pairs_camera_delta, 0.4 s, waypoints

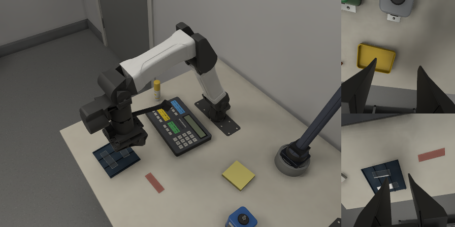R -93 76 851, -1 65 76, 56 63 -54, 36. L 247 439 535, 3 67 74, 58 59 -56, 75. Camera 811, 1 -66 -75

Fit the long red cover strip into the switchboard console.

R: position x=+15 y=+32 z=-3 rotation rx=+0.0 ry=+16.0 rz=+18.5
